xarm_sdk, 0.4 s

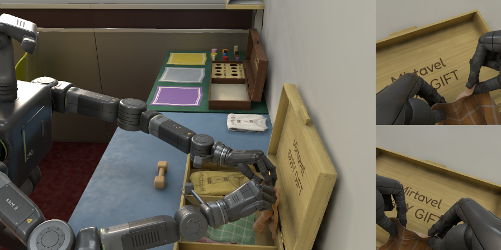R 811 -190 957, 75 45 -49, 52 6 85, 0, tips 17 35 125, 25 47 124, 5 45 125, -10 43 56, -22 42 51. L 819 -107 937, 64 -42 -64, -68 8 -73, 0, tips 13 -40 125, 25 -50 126, 6 -53 126, -10 -43 56, -22 -42 51. Base. Camera 671 -940 1561, -8 88 -47, 100 8 -1
right.set_servo_cartesian([810.8, -189.6, 956.9, 119.6, -10.8, 114.6])
right.set_gripper_position(0)
right.move_thumb(16.6, 34.6, 125.1)
right.move_index(25.0, 46.5, 124.5)
right.move_middle(5.4, 45.3, 124.7)
right.move_ring(-9.9, 43.2, 55.7)
right.move_little(-21.9, 41.6, 50.7)
left.set_servo_cartesian([819.3, -106.8, 937.3, -131.1, -13.5, -111.7])
left.set_gripper_position(0)
left.move_thumb(13.4, -39.8, 125.3)
left.move_index(24.9, -50.4, 125.7)
left.move_middle(6.0, -52.8, 126.3)
left.move_ring(-9.8, -43.2, 55.8)
left.move_little(-21.8, -41.7, 51.0)
base.move(0.0, 0.0, 0.0)

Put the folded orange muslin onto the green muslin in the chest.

right.set_servo_cartesian([802.4, -194.7, 942.7, 119.2, -10.7, 114.7])
right.move_thumb(16.9, 53.1, 118.9)
right.move_index(21.4, 40.1, 122.0)
right.move_middle(5.2, 39.6, 121.7)
right.move_ring(-9.9, 42.8, 55.9)
right.move_little(-21.4, 41.3, 50.9)
left.set_servo_cartesian([811.8, -112.3, 923.1, -131.1, -13.5, -111.8])
left.move_thumb(19.0, -76.5, 106.9)
left.move_index(18.4, -33.1, 117.2)
left.move_middle(4.6, -34.9, 116.2)
left.move_ring(-10.0, -43.4, 55.6)
left.move_little(-21.4, -41.6, 51.2)
